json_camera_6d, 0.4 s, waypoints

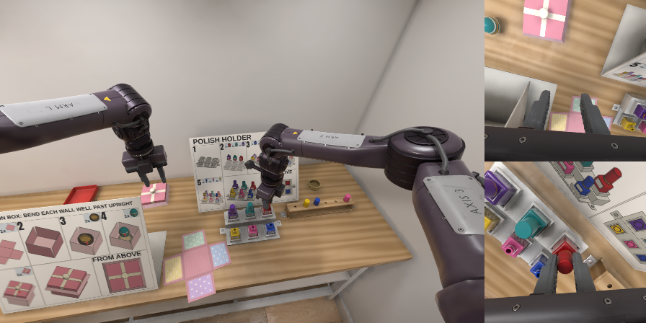R 92 150 719, 0 73 68, 53 -57 62, 20. L -283 63 647, 0 73 68, 95 -21 23, 40. Base. Camera 697, 0 -74 -68
{"right": {"position": [0.092, 0.150, 0.719], "rotation": [-0.846, -0.364, 0.389, 0.533, -0.575, 0.621], "gripper": 0.020}, "left": {"position": [-0.283, 0.063, 0.647], "rotation": [-0.311, -0.645, 0.698, 0.951, -0.210, 0.228], "gripper": 0.040}, "base": [0.000, 0.000, 0.000]}

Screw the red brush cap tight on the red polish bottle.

{"right": {"position": [0.092, 0.151, 0.720], "rotation": [-0.115, -0.675, 0.729, 0.993, -0.081, 0.082], "gripper": 0.000}, "left": {"position": [-0.283, 0.062, 0.647], "rotation": [-0.310, -0.645, 0.698, 0.951, -0.210, 0.229], "gripper": 0.040}, "base": [0.000, 0.000, 0.000]}
